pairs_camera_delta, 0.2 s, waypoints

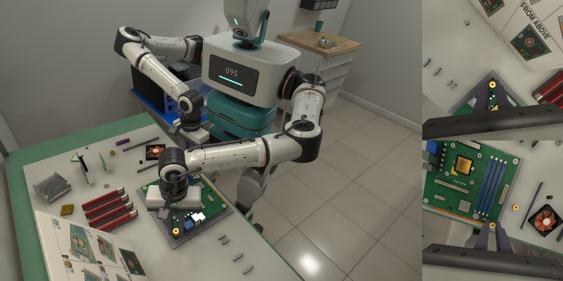R -78 83 913, -7 78 62, -73 -46 50, 17. L -99 253 702, -6 78 63, -100 -3 -6, 16. Base. Camera 703, 7 -78 -63

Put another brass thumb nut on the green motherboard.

R: position x=+0 y=+0 z=+1 rotation rx=-1.9 ry=+21.0 rz=+16.9 grip=-6 | L: position x=+1 y=+1 z=-1 rotation rx=-1.9 ry=+21.0 rz=+16.9 grip=-6 | base forward=+0 left=+0 turn_left=+0.0
